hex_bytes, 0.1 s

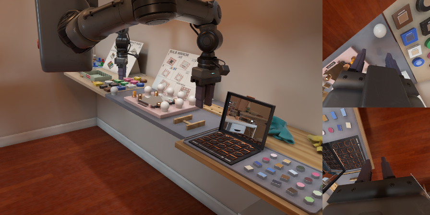R 158 301 916, 0 100 0, -80 0 -60, 30. L -222 421 1730, 0 100 0, 12 0 99, 59. Base. Camera 543, 2 33 94, 100 -5 0

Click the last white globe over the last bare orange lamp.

800800800800800800AEF8EE81488F8008008005F9800800800
